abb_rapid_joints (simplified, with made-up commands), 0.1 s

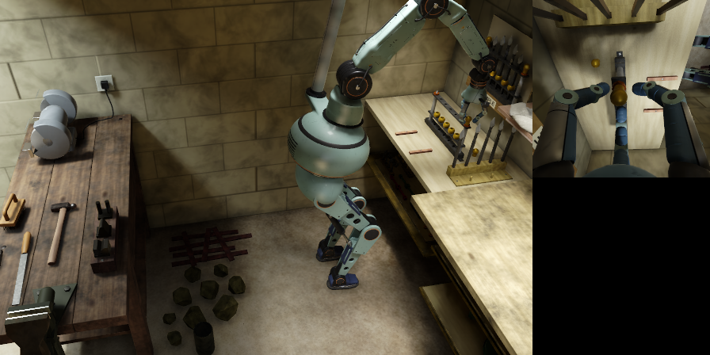R joints 8 24 105 2 41 -156, 458 -64 892, 0 0 -100, -84 55 0, 39, tips 0 -28 147, 23 13 146, -24 14 146. Torso joints 242. Base. Camera -709 -1612 1963, 16 77 -62, 98 -20 0
MoveAbsJ [7.7,24.1,105.2,2.0,41.4,-155.9], v10, fine, tool0;
g_MoveTo 38.7;
Set_thumb [0.0,-27.7,146.6];
Set_index [23.2,13.3,146.4];
Set_middle [-23.9,13.7,146.4];
Set_torso [242.1];
Set_base [0.0,0.0,0.0];

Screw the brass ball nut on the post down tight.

MoveAbsJ [7.9,24.1,104.3,1.9,42.2,-155.9], v60, fine, tool0;
g_MoveTo 38.5;
Set_index [22.6,13.0,145.6];
Set_middle [-23.6,13.3,146.3];
Set_base [-0.1,0.1,0.0];
